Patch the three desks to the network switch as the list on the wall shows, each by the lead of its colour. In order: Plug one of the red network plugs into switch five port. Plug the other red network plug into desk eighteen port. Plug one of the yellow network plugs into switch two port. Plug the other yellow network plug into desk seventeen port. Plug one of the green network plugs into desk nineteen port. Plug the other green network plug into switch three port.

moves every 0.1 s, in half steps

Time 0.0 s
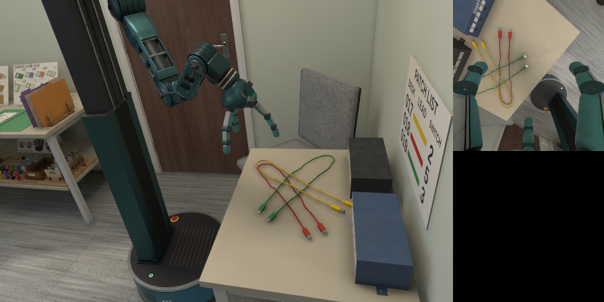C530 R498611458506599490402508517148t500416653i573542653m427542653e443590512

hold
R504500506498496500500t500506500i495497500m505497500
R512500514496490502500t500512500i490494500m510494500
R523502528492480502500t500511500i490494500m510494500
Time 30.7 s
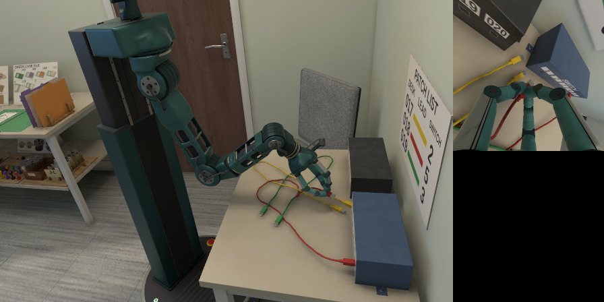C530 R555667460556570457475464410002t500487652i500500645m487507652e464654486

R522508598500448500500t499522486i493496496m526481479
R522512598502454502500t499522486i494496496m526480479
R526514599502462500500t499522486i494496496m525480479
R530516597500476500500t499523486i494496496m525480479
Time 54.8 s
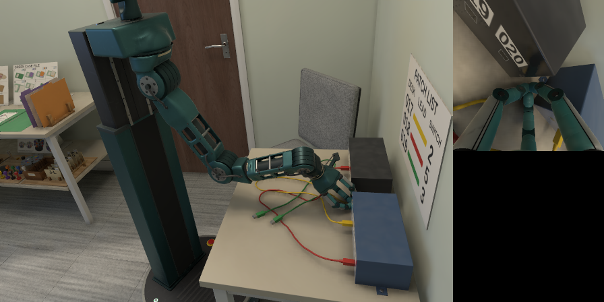C530 R574681457567571477506465407000t500494653i507504654m490506650e476648478

R476498508
R474498508i488493493
R478500508t500509495i487493492m504498498
R484500506t500509496i488493493m503498499
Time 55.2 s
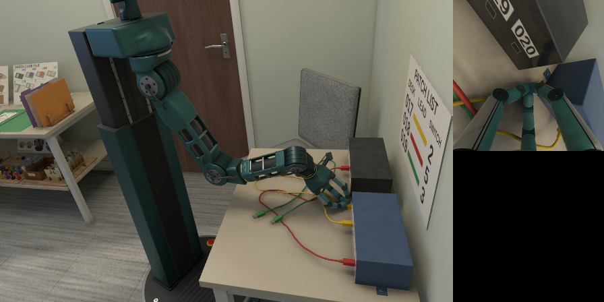C530 R568681459567571477506465407000t500494653i506504654m490506650e472650480

R492502502t500506496i491495494m501499499
Rt500496498i500500497m497502501
R500500500t500487499i510506498m492505502
Rt500485500i512507499m491505502
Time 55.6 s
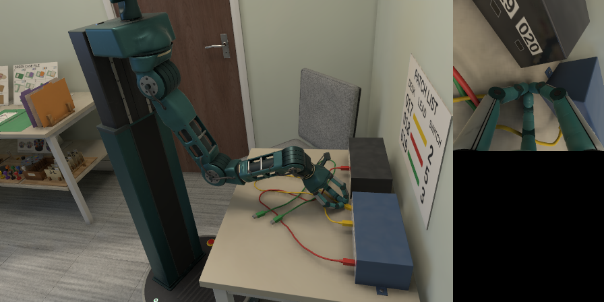C530 R567681459567571477506465407007t500489652i508505652m487507651e471651480

Rt500488500
hold
Rt500495501
Rt500495501i502501500
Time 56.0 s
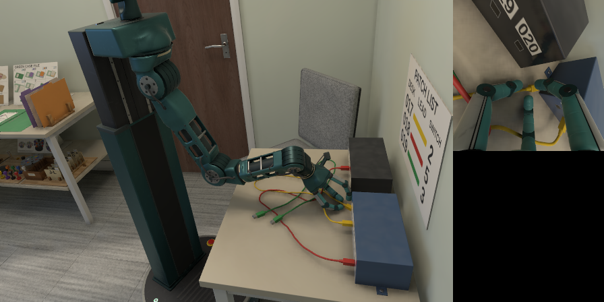C530 R567681459567571477506465407025t500479651i518511652m482511652e471651480

R500494500t500494501m498501500
R500484498500504500500t500494502
R502480498500512500500
R504482498500522500500t500501500
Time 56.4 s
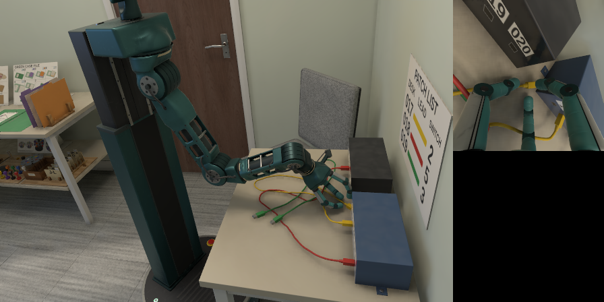C530 R567678459565571474500465406032t500473653i520511652m480512652e471651480

R506486498500528500500t500503499
R506492496500530500500
R506494494500528500500t500502500
R504496494500522498500
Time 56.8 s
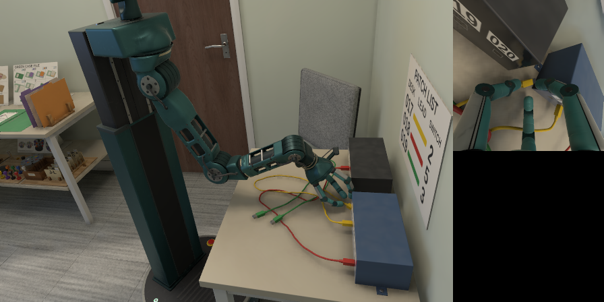C530 R569677457558571461481465408029t500477652i520511652m480512652e472651482

R502498496498516498500
R502500498498510500500
R502500498
hold
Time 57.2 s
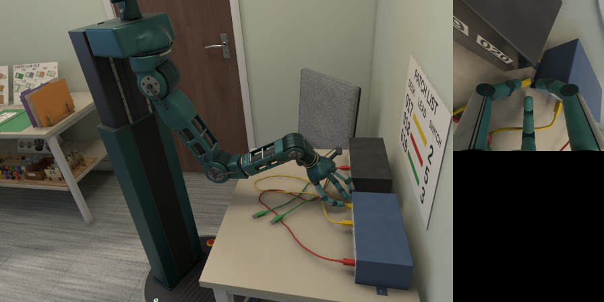C530 R569676457556571457475464410029t500477652i520511652m480512652e472651483

hold
hold
R506500496
R514502492500502500500
R520510490
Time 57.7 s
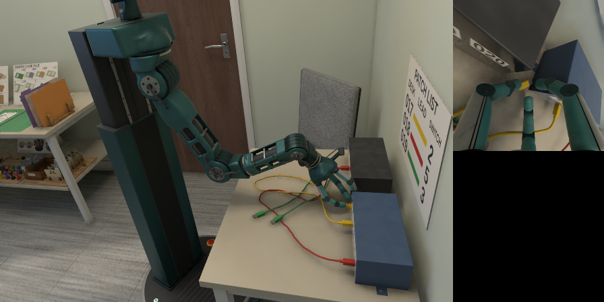C530 R571677456556571456475464410029t500477652i520511652m480512652e473650483

R518520490500502500500
R512520492
R506516496
R502510500
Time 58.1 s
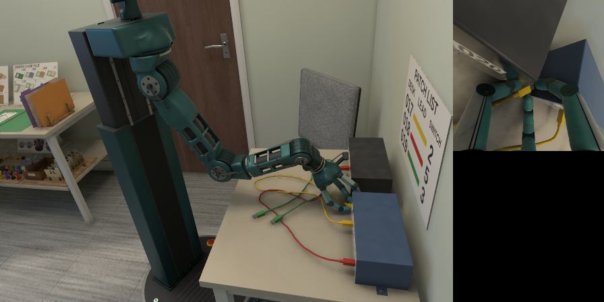C530 R573681454556570456474464410029t500477652i520511652m480512652e475649482

R500506500
hold
R498504500t500502500i498499500m502499500
R498506500t500504500i496498500m504498500
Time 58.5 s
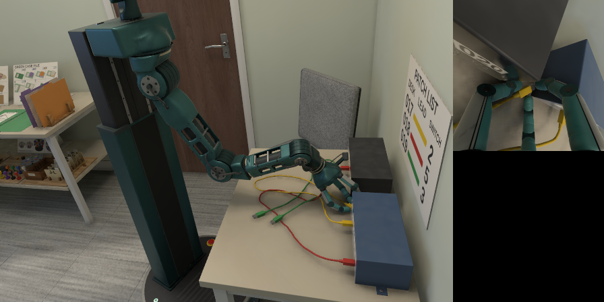C530 R573681455556570456474464410028t500479652i519511652m480512652e475649482

Rt500506500i494496500m506497500
Rt500509500i491495500m509495500
Rt500506497i490494495m509495495
Rt500513493i483490489m518490489
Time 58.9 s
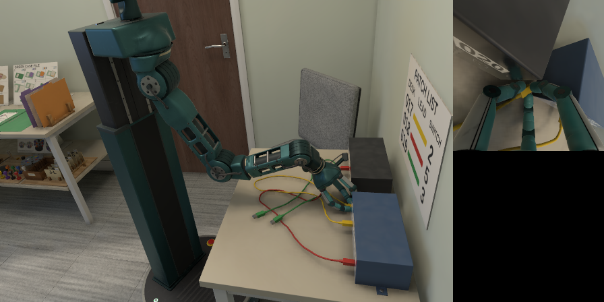C530 R573682454556570456474464410010t500485652i508505650m486508652e475650482

Rt500514491i485491488m519489486
Rt500508496i497498498m511494494
Ri502501502
Rt500510495i501500501m513492492
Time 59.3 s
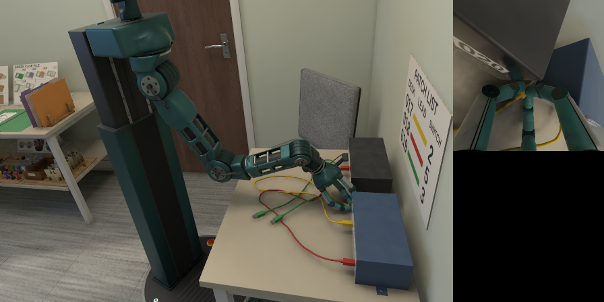C530 R573682454556570456474464410005t500486651i502501646m486508651e475650482

Rt500512493i497498498m516490489
R500498500m516490490
R492490504t500512494m516490490
R482478510m516490490
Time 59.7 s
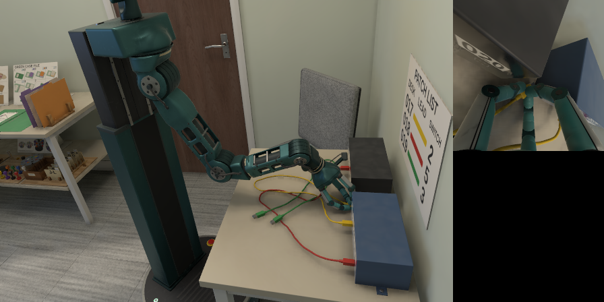C530 R572680455556571456474464410004t500486651i502501645m487508651e474650483

R472462519500498500500
R463452529500492500500
R461450547500482500500t500513493i496497497m517489489
R465452565500470500500t500515492i494496496m519487487
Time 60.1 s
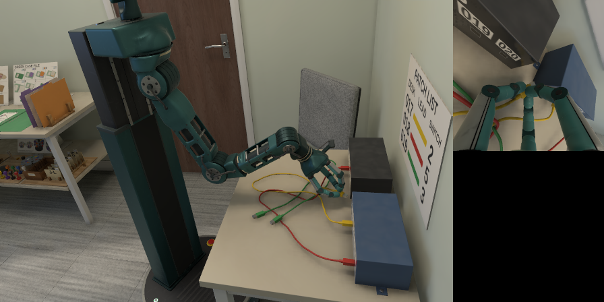C530 R564670463560570461482464408004t500486651i502501645m487508651e470652485

R478466582500464502500t500517490i492495493m521486484
R490482592500464502500t500518490i491494493m523485484
R500496598500466500500m522485484
R506504598502470500500t500513493i499499500m516489489
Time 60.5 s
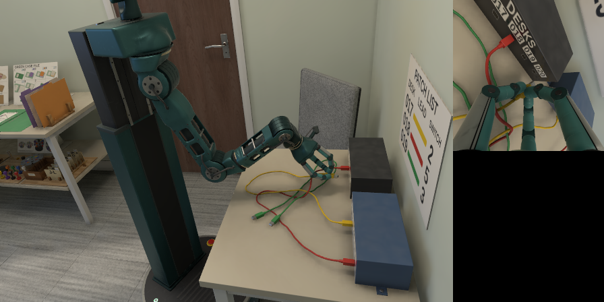C530 R563667483567570477506464407003t500486651i500500644m487507651e469653488

R512510596502472500500t500512494i501500501m515489490
R518514594500474500500i501500501m515489490
R524518592500484500500i501499501m515488490
R530518587502492500500i500499501m515488490
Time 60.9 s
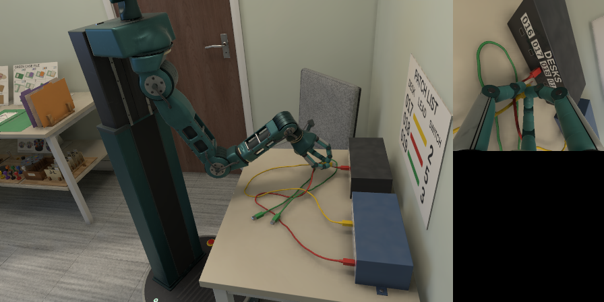C530 R567671503570571487520464409004t500486651i501501644m487508651e471652493

R539518569m515488489
R543516547i500499500m515488489
R540514523500500500500i499498499m515488489
R530510507i499498499m515488489
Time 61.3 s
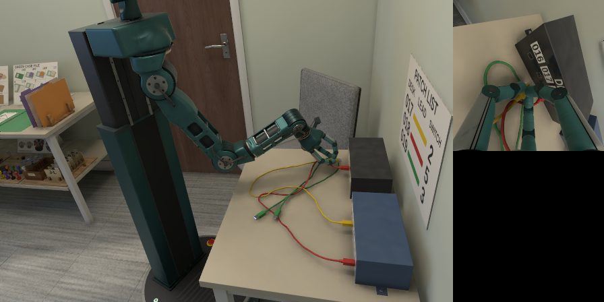C530 R576674511570571488520464409004t500486651i501501645m487508651e477649497

R520504498t500513494i495497497m518490490
R510502498
Rm518490489
R502500500
hold
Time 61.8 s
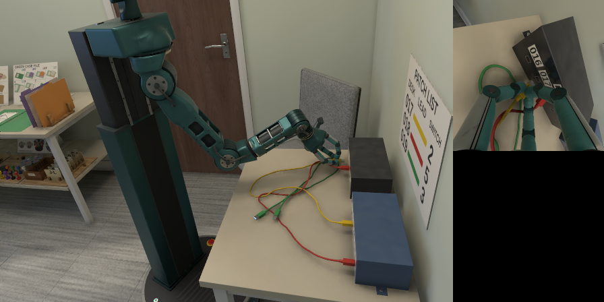C530 R578674511570571488520464409003t500486651i500500645m487508652e479648497

hold
R508500498498508494500
R516500496498516490500
R516502498498514492500
